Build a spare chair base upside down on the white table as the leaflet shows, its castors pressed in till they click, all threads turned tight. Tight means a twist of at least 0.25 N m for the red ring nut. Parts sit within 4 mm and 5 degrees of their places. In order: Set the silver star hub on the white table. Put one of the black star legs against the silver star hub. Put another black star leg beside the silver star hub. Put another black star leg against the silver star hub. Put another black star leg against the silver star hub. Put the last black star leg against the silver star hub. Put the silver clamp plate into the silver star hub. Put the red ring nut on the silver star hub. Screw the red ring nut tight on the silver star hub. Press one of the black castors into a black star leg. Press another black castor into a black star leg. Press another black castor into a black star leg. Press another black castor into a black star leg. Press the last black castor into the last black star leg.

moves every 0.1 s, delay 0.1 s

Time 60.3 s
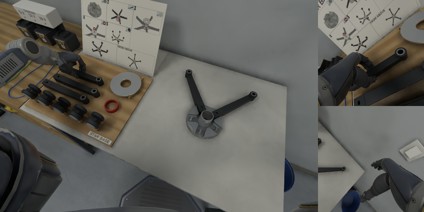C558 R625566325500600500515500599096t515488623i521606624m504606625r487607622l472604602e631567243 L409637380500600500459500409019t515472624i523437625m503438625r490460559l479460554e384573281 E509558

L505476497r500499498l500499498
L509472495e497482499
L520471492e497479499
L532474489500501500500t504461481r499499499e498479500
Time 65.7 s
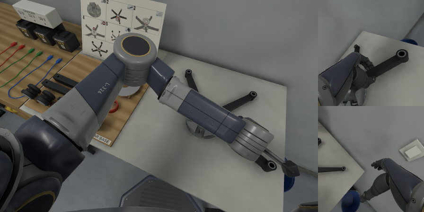C558 R624566326500600500515500599096t515488623i521606624m504606625r487607622l472604602e631567243 L572633298500600500430500429019t512471624i522438625m504437625r490457556l478459551e487565320 E509558

L499509499
L499508500
L498510500
L498512499e502505498
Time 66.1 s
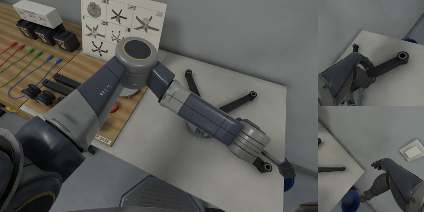C558 R624566326500600500515500599096t515488623i521606624m504606625r487607622l472604602e631567244 L573635298500600500430500429019t512472624i522438625m503438624r490457556l478459551e488567320 E509558

L498513499t508460482m502518492e502505498
Le501504499
hold
hold
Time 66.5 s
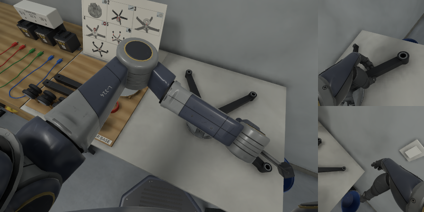C558 R625567326500600500515500599096t515488623i521606624m504606625r487607622l472604602e632568244 L573636299501600500430501429019t513473624i522439625m507438624r490457556l478459551e489566320 E509558

hold
L498503498
L498495498
L499488498
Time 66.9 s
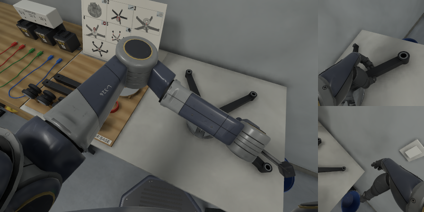C558 R625567326500600500515500599096t515488623i521606624m504606625r487607622l472604602e631567244 L573636299500600500430500429019t513473624i523439625m508438624r490457556l478459551e488566320 E509558

L498483499
L498488499
hold
hold
